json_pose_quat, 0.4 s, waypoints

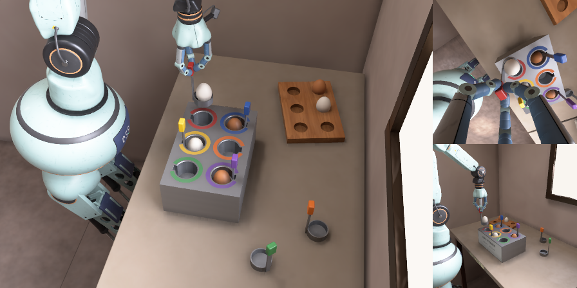R 282 16 271, 2 2 -100, 44 -90 -1, 11, tips 0 -16 146, 3 2 145, -18 11 146. Base. Camera 446 -960 1088, -7 66 -75, 99 10 -1
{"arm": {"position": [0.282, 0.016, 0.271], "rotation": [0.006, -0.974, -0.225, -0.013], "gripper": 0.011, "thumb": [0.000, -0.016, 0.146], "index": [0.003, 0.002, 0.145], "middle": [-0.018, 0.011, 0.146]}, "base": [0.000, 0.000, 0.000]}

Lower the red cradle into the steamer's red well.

{"arm": {"position": [0.281, -0.020, 0.256], "rotation": [0.002, -0.977, -0.214, -0.013], "gripper": 0.000, "thumb": [0.000, -0.001, 0.138], "index": [-0.009, -0.006, 0.135], "middle": [0.000, -0.005, 0.135]}}
